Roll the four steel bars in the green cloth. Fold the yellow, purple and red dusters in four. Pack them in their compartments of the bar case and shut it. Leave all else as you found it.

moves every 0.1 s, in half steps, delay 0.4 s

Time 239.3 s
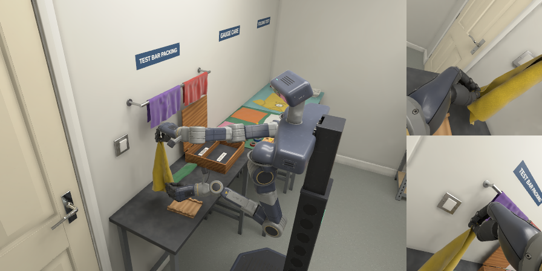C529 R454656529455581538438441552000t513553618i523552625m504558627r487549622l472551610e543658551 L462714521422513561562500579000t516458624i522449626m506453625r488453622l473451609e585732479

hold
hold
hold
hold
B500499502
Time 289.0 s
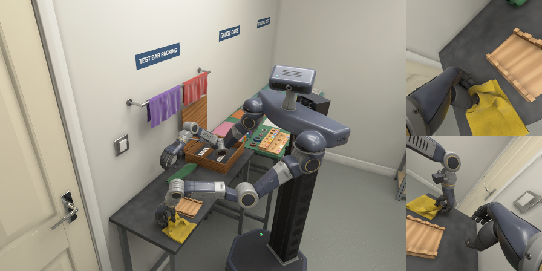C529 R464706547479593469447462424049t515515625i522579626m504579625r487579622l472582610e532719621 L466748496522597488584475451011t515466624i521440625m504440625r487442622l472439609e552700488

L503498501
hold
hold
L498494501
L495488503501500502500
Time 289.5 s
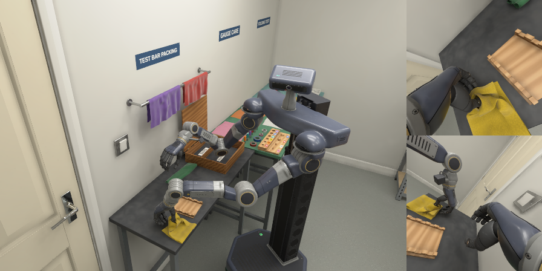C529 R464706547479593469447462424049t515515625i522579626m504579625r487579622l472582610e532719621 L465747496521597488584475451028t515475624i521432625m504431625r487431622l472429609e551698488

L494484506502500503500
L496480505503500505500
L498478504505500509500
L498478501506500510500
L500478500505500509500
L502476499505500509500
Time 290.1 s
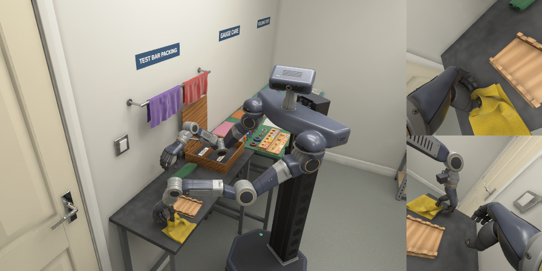C529 R464706547479593469447462424049t515515625i522579626m504579625r487579622l472582610e532719621 L463745497520597488584477451028t515475624i521432625m504431625r487431622l472429609e550697489

L503474498506500510500
L505472497506500510500
L507470496505500509500
L508468493505500509500
L508470490505500509500
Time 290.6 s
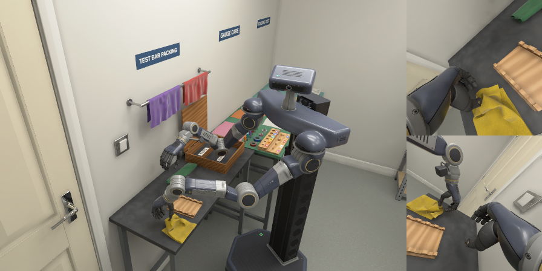C529 R464706547479593469447462424049t515515625i522579626m504579625r487579622l472582610e532719621 L462739498511599493586487450028t515475624i521432625m504431625r487431622l472429609e552700488

L508474490504500507500
L508478493503500505500
L506482494503500505500
L505490497
hold
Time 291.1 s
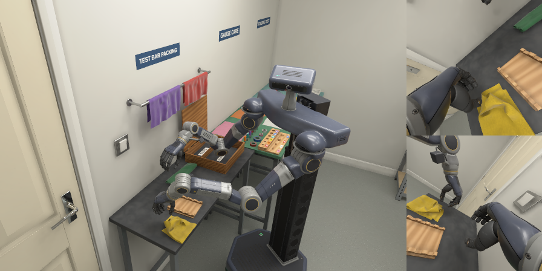C529 R464706547479593469447462424049t515515625i522579626m504579625r487579622l472582610e532719621 L462732496503600498587497450028t515475624i521432625m504431625r487431622l472429609e555703486

hold
L502498499
L503498498
L509502499
L515510498i500499500r500499500
L523516496
L525518495t500501500l500499500
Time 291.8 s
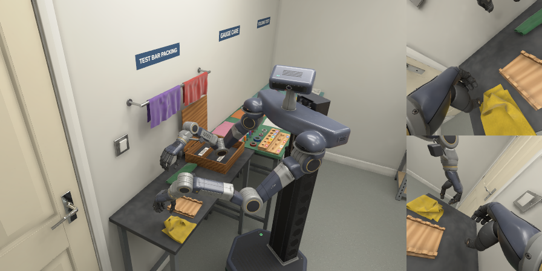C529 R464706547479593469447462424049t515515625i522579626m504579625r487579622l472582610e532719621 L463729496500600500587500450028t515475624i521432625m504431625r487431622l472429609e556704485

L526524496
L526528496502500499500m500499500
L523530496
L516530495
L512534497
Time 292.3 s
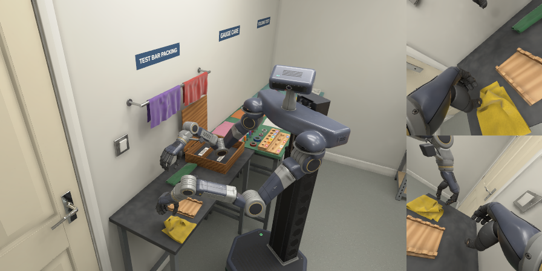C529 R464706547479593469447462424049t515515625i522579626m504579625r487579622l472582610e532719621 L467732495500600499587500450029t515475624i521431625m504431625r487430622l472429609e560709485

L511536498
L507534500
L504530500
L504524500
L504518500
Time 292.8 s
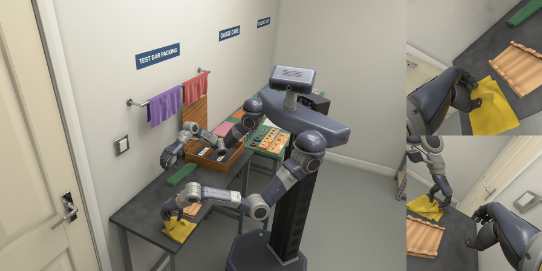C529 R464706547479593469447462424049t515515625i522579626m504579625r487579622l472582610e532719621 L472741494500600500587500450030t515475624i521431625m504431625r487430622l472428609e565714485

L504510500
hold
hold
Lt500495500i500503500m500504500r500505500l500504500
Li500504500m500505500r500506500l500505500
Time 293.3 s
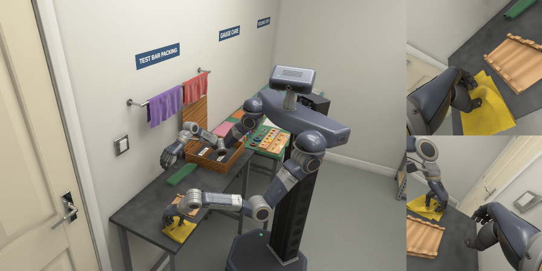C529 R464706547479593469447462424049t515515625i522579626m504579625r487579622l472582610e532719621 L473748494500600500587500450030t515475624i521431625m504431625r487430622l472428609e568717486

Lt500495500m500505500r500506500l500505500
Lt500495500i500504500m500505500r500506500l500506500
Lt500496500i500504500m500505500r500506500l500506500
Lt500495500i500504500m500505500r500506500l500506500
Lt500495500i500504500m500506500r500506500l500506500
Lt500495500i500504500m500506500r500506499l500506500
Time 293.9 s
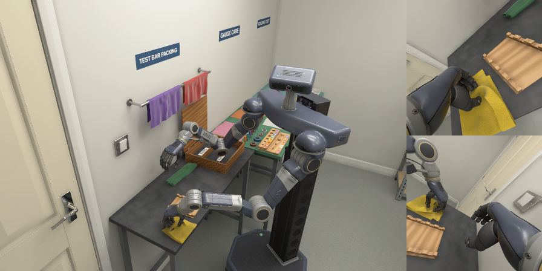C529 R464706547479593469447462424049t515515625i522579626m504579625r487579622l472582610e532719621 L473749494500600500587500450021t515471624i521434625m504435625r487436622l472433609e568717486

Lt500495500i500504500m500506500r500506499l500506500
Lt500495499i500504500m500506499r500506500l500506500
Lt500495499i500504500m500506499r500505500l500506500
Lt500495500i500505500m500506500r500504500l500505500
Li500505500m500506500
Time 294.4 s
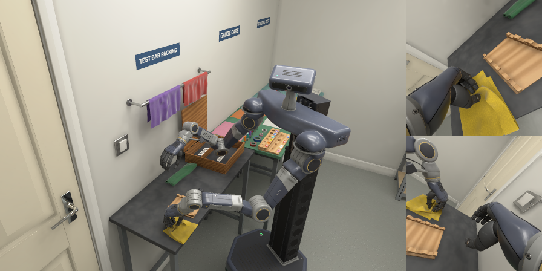C529 R464706547479593469447462424049t515515625i522579626m504579625r487579622l472582610e532719621 L473749494500600500587500450007t515464625i521440625m504443626r487445622l472442610e568717486

Lt500494500i500506500
Lt500498499i500507499
Lt500495498
Lt502479493i499511496m501508496
Lt504464484i498516492m502511493
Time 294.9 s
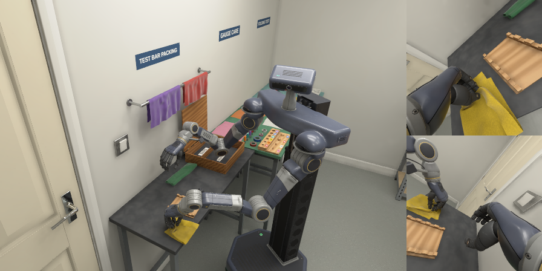C529 R464706547479593469447462424049t515515625i522579626m504579625r487579622l472582610e532719621 L473749494500600500587500450000t515461626i521445626m503449627r487453622l472450610e568717486

Lt506454476i498521489m502514492
Lt505454476i496521489m501515491
hold
hold
hold
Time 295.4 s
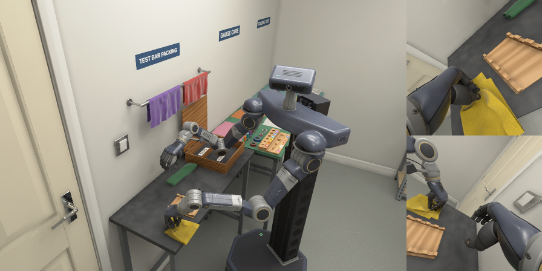C529 R464706547479593469447462424049t515515625i522579626m504579625r487579622l472582610e532719621 L473749494500600500587500450000t515463626i523450626m505450627r487453622l472451610e568717486

Lm502510494
L502494499
L502486499
L502474499m501511494
L503466501
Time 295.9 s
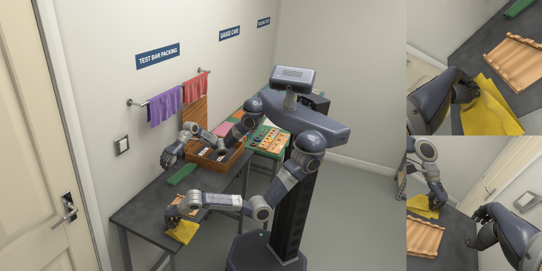C529 R464706547479593469447462424049t515515625i522579626m504579625r487579622l472582610e532719621 L473749494500600500587500450000t517458625i522445627m503454625r487453622l472451610e568717486

L503460501502500503500
L504456500501498506500
L505454497503496510500
L507454496506494510500
L509454495507494512500
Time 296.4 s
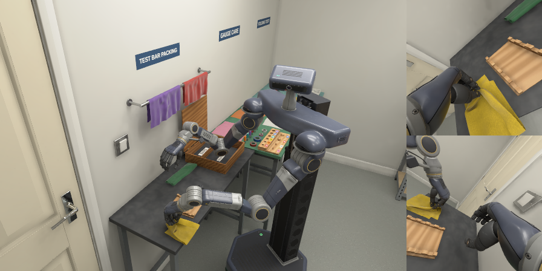C529 R464706547479593469447462424049t515515625i522579626m504579625r487579622l472582610e532719621 L473743494500600500587500450000t517457625i522445627m504454625r487453622l472451610e567716485

L511454496507494512500
L513456495507494512500
L512458493506496510500
L511466496505496509500
L510474497504496507500
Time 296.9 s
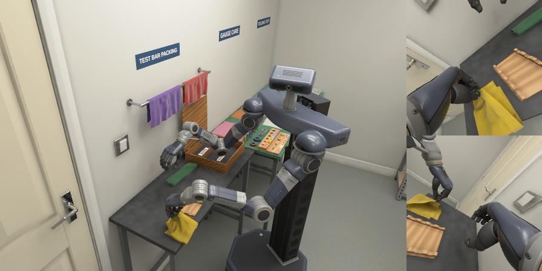C529 R464706547479593469447462424049t515515625i522579626m504579625r487579622l472582610e532719621 L473731494490599504588511454000t517457625i522445627m504454625r487453622l472451610e568717485

L507482496
L503490498501500502500
hold
hold
hold
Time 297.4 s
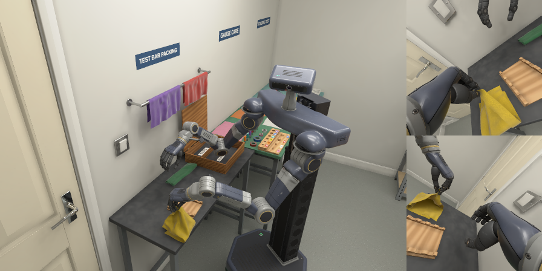C529 R464706547479593469447462424049t515515625i522579626m504579625r487579622l472582610e532719621 L475722493481598508589520459000t517457625i522445627m504454625r487453622l472451610e570719485

hold
R503490501e498488504 L502490499e500490493
R503476501e498474504 L502476499e500476493
R503460498e496462500 L503460498e499462498
R503450498e493454500 L504450502e496456500
R503446501e491452501 L503448501e495454499
R503454501e496456500 L503456501e497456499
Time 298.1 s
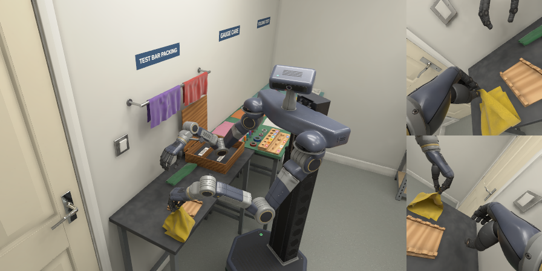C529 R464705547479593469447462424049t515515625i522579626m504579625r487579622l472582610e531717622 L475720492481598509589521459000t517457625i522445627m504454625r487453622l472451610e570716484

R502458499e499458498 L503458501e500458500
R502458499e499458498 L503458501e500458500
R504458500e499458498 L502458499e499458498
R504458500e499460498 L502458499e499458498
R503464501e502462499 L502462499e501460502
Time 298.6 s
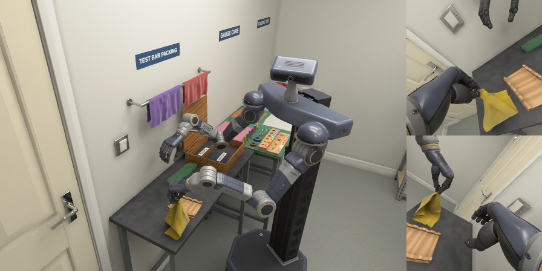C529 R464693547478593469447462424049t515515625i522579626m504579625r487579622l472582610e530707622 L475708492481598509589521458000t517457625i522445627m504454625r487453622l472451610e570707484

R502476499e508468498 L504476500e504466502
R502490499 L504490500
hold
hold
hold
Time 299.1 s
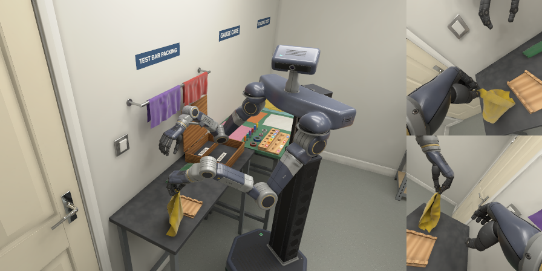C529 R464683547479593469447462424049t515515625i522579626m504579625r487579622l472582610e531696622 L475697492481598509589521458000t517457625i522445627m504454625r487453622l472451610e570696484

hold
L503498501
hold
hold
hold
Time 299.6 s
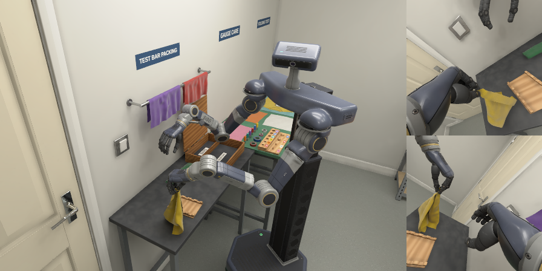C529 R464682547479593469447462424049t515515625i522579626m504579625r487579622l472582610e531694622 L475696492481598509589521458000t517457625i522445627m504454625r487453622l472451610e571694484

hold
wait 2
R504500500495504499500 L500490500502496503500
R504504500488510495500 L497480499502490508500
R505508501483516494500 L496470500502486511500
R506510499480518493500t500501500i499499500m500499500l500499500 L493464500503482512500
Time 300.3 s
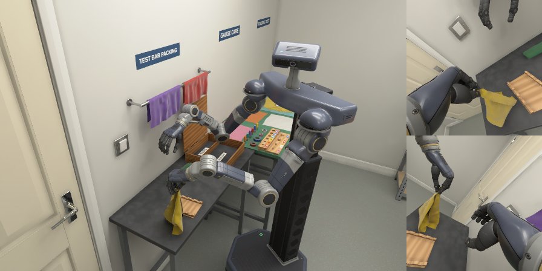C529 R464681547479593469447462424049t515515625i522579626m504579625r487579622l472582610e531694622 L475696493481598509589521458000t517457625i522445627m504454625r487453622l472451610e571694484

R508514498474520492500 L491460501503480512500
R506516499472522491500t500502500r500499500 L487458501504478514500
R506516499471524489500t500501500 L484456505503476517500
R508516498471524489500 L484456505503476517500
R510516497471524489500 L485456506505478516500
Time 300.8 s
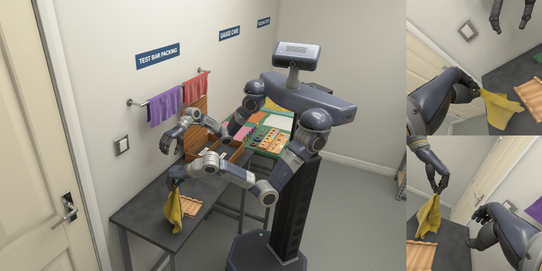C529 R464683547479589460438456435049t515515625i521579626m504579625r487579622l472581610e538699619 L473691493474596508591528468000t517457625i522445627m504454625r487453622l472451610e571694485

R510516497471524489500i500499500m500499500r500499500l500499500 L482456506505476516500
R509516495472524491500 L481458507503476517500
R509518495473524490500t500501500 L482458508502476515500
R510518494472524488500 L481456511501476513500
R510518494471524489500i500499500r500499500l500499500 L478456513498474513500
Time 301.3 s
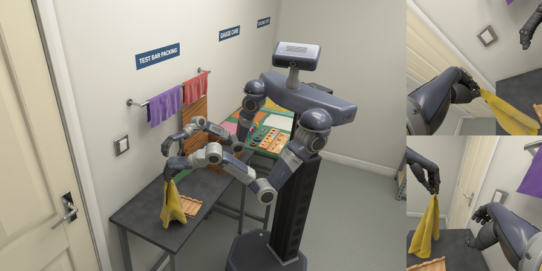C529 R466687546476578442422449464047t515516625i521578626m504578625r487579622l472581610e555707610 L468679493459591504590541489000t517457625i522445627m504454625r487453622l472451610e570695489

R510518494471524489500m500499500 L476458514497474511500
R510518494472524491500t500501500i500498500 L474458515496474509500
R510518494472524491500i500499500 L474458515496474509500
R511520491471524489500r500499500l500499500 L473458518495474512500
R511520491471524489500t500501500m500499500 L472460519495474512500
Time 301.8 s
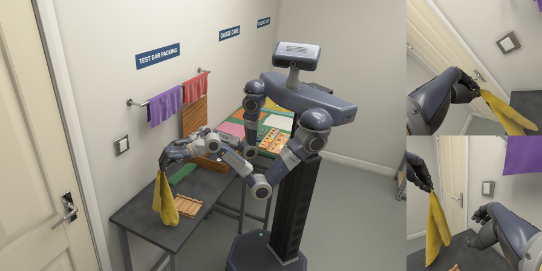C529 R467692544469563429412453497046t515517625i521577626m504577625r487578622l472580610e572710601 L462667495448585494584553510000t517457625i523444627m504455625r487453622l472451610e566692494

R511520491471524489500t500502500i500499500e544488465 L470460520497474511500
R513520490471524489500t500501500 L472462519498476508500
R513518490472524491500t500501500i500498500r500499500l500499500 L473466518498478508500
R513518487472524491500i501500500 L479472512498482508500i496528487
R512518488471524489500i501500500m500499500 L486478508497488506500
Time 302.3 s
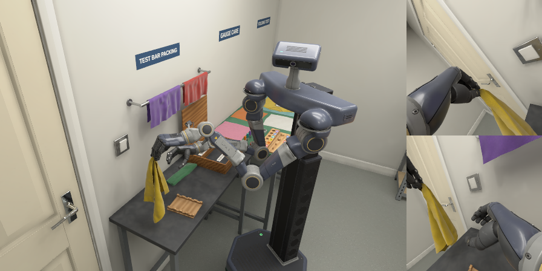C529 R469697542457546422411465529044t515517625i520576626m504576625r487576622l472578610e586709594 L453656499443579478574561527000t517456625i523444627m504454625r487453622l472451610e558685501

R512516488473522490500 L493488504498494504500
R513514490477520493500
R509512492482516492500 L503498501
R506508494485510495500
R505504497492506498500
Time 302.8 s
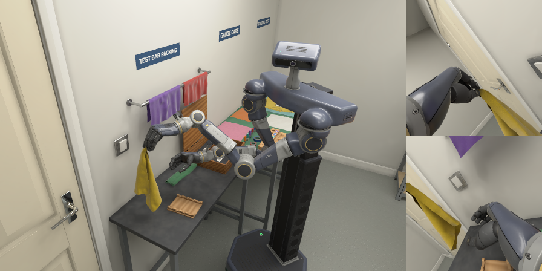C529 R471702539441528424419488558041t515519625i521575626m504575625r487576622l472578610e600699572 L446647503443574465563567539000t517455625i522443627m504455625r487453622l472451610e551674508

hold
hold
hold
hold
hold
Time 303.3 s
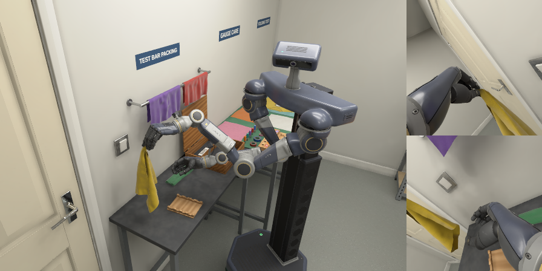C529 R472704537434521427426500567041t515519625i521575626m504575625r487575622l472577610e603694564 L446647503443574465563567539000t517455624i522443627m504454625r487453622l472451610e551674508

hold
hold
hold
hold
hold
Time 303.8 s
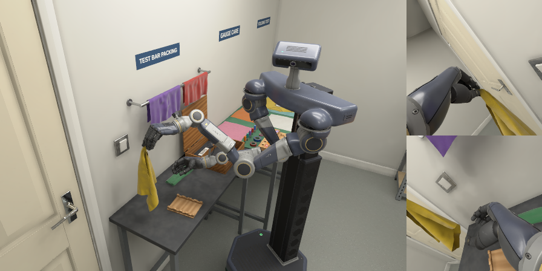C529 R472704537434521428426500567041t515519625i521575626m504575625r487575622l472577610e603694563 L446647503443574465563567539000t517455624i522443627m504454625r487453622l472451610e551674508

hold
hold
hold
hold
hold
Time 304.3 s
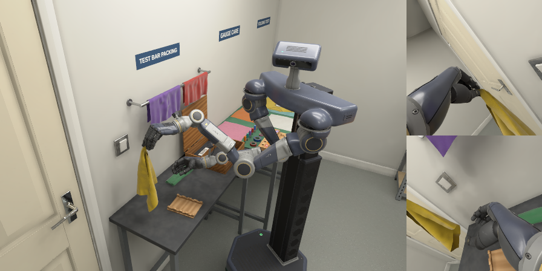C529 R472704537434521428426500567041t515519625i521575626m504575625r487575622l472577610e603694563 L446647503443574465563567539000t517455624i522443627m504454625r487453622l472451610e551674508

hold
hold
hold
hold
hold
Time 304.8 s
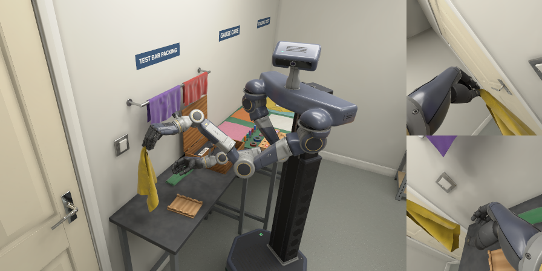C529 R472704537434521428426500567041t515519625i521575626m504575625r487575622l472577610e603694563 L446647503443574465563567539000t517455624i522443627m504454625r487453622l472451610e551674508

hold
R502500499500498500500r500499500 L504498500500504500500
R502500499500496500500 L504498500502510499500
R502498499500496500500 L506498499501516497500
R502498499500496500500t500501500i500499500l501499500 L506498499499520498500
R503498498498494501500 L505498497499522498500
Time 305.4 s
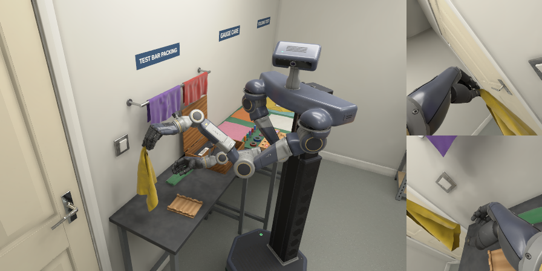C529 R472704537434521428426500567041t515519625i521575626m504575625r487575622l472577610e603694563 L446647503443574465563567539000t517455624i522443627m504454625r487453622l472451610e551674508

R503498498498492501500 L505498497501524497500
R501498497500492500500 L506498499501526497500
R502498499500492500500m500499500 L506498499499528498500t504463478
R502498499498492501500 L506498499499528498500
R501498497499492503500 L505498497502526499500
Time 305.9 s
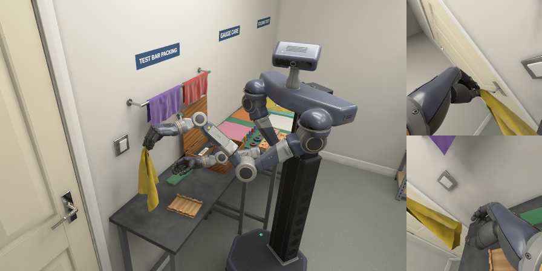C529 R472704536437520425423500564040t515519625i521574626m504575625r487575622l473577610e602696567 L446647503439575474569566529000t517455624i522443627m504454625r487453622l472451610e552677505

R502500496500492500500 L505498497502526499500
R502500499500494500500t500501500r500499500l500499500 L504498500501526497500
R502498499500494500500 L504498500501526497500
R502500499500492500500 L503498498499526498500
R502498499498492501500 L505498497499528498500
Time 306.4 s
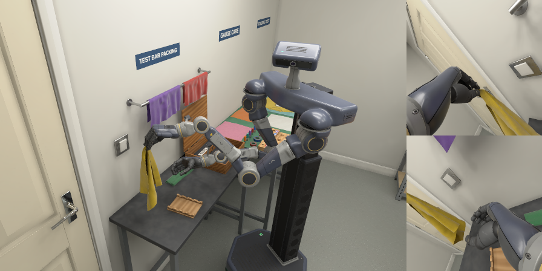C529 R472704535443519420418500558039t515519625i521574626m504574625r487575622l473577610e600701575 L447647503436576489576564511000t517455624i522442628m504454625r487453622l472451610e554680498

R502498496498492501500i500499500 L504496500501528497500
R502500496500492500500 L504496500501526497500
R502500499500492500500 L503498498501526497500
R502498499500494500500 L503500498501526497500
R502498499500494500500m500499500 L503496498501526497500
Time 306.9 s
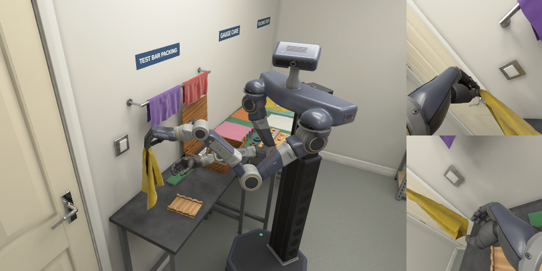C529 R473704535449519416415500552038t515520625i521574626m504574625r487574622l473576610e597704582 L447647503437578505577563491000t517454624i522442628m504454625r487453622l472451610e554679491

R502498499498492501500 L505496497501526497500
R502498499499492503500 L504498500500528500500
R502498499500492500500 L504498500499528498500
R502500499500492500500t500501500r500499500l500499500 L503498498501526497500
R502498499498494501500 L504496500501524497500
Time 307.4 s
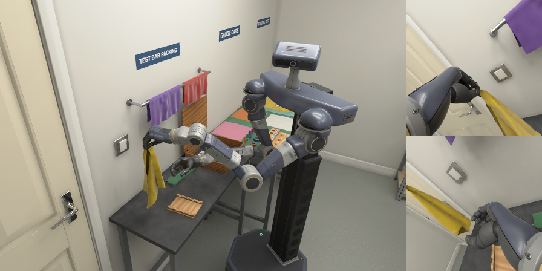C529 R473704534455519413411500546038t515520625i521573626m504573625r487574622l473576610e594706588 L448647503443580520575561472000t517454624i522442628m504455625r487453622l472451610e552674486

R501498497498494501500 L503498501500522500500
R502498499 L503498501500516500500
R503498501500496500500 L504498500501512497500
hold
L503500501500502500500
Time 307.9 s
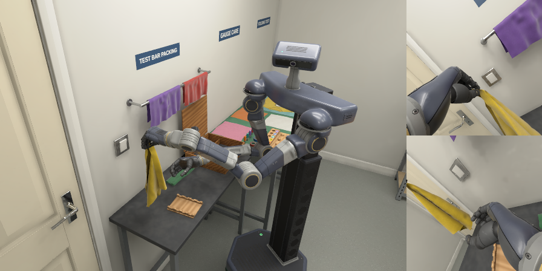C529 R473704533461518410408500540037t515521625i521573626m504573625r487573622l473575610e590708594 L449647503451581533566559455000t517454624i522442628m504455625r487453622l472451610e550668482

L503500501
hold
hold
hold
hold
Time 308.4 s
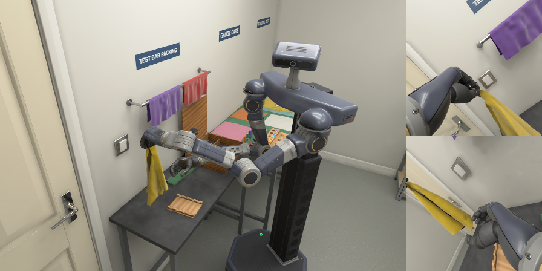C529 R473703532464517409407500537037t515521625i521573626m504573625r487573622l473575610e589708595 L449647504455581538562559449000t517454624i522442628m504455625r487453622l472451610e548664481

hold
hold
hold
R496494500497500502500 L503484501
R487486501491502505500r500501500 L503468501501500502500
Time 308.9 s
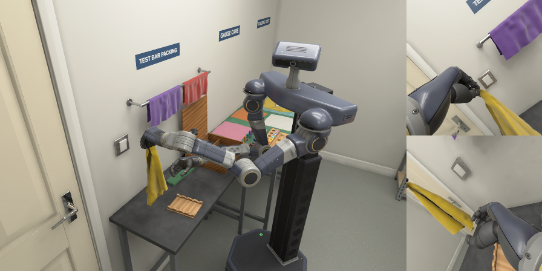C529 R473703532464517409407500537037t515521625i521573626m504573625r487573622l473575610e589708595 L449647503455581538562559449000t517454624i522442628m504455625r487453622l472451610e548664481

R481480499485502506500 L503452501502500503500
R478476499482502508500t500499500m500501500l500501500 L503446501502500503500
R481480499483502507500 L503450501502500503500
R486486499487502505500 L504460502502500503500
R489488497490500506500 L505466501502500503500
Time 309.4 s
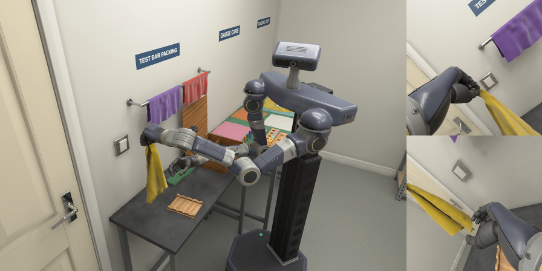C529 R471701532462513408407500538037t515521625i521573626m504573625r487573622l473575610e587708596 L449642503454580539562560449000t517454624i522442628m504455625r487453622l472451610e548662481

R489486497490500506500 L504466500
R490490499490502503500 L502472499501500502500
L503484501
hold
Re493502509
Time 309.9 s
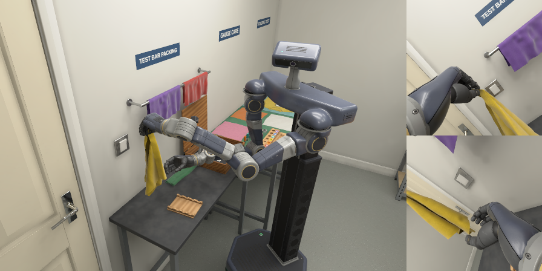C529 R465696531461497408408500539038t515520625i521573626m504574625r487574622l473576610e580710599 L449630504452578540560563450000t517454624i522442628m504455625r487453622l472451610e545655480

hold
hold
hold
hold
Re494500506
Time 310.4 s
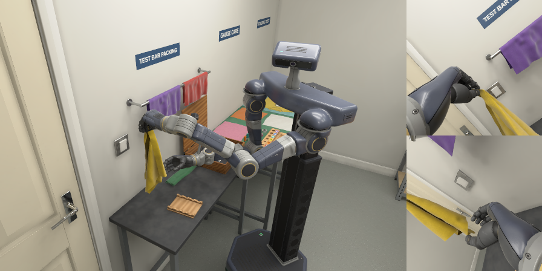C529 R464696531460495408408500540038t515520625i521573626m504574625r487574622l473576610e579710600 L449628504452578540560563450000t517454624i522442628m504455625r487453622l472451610e545654480

hold
hold
hold
Re494500506
hold
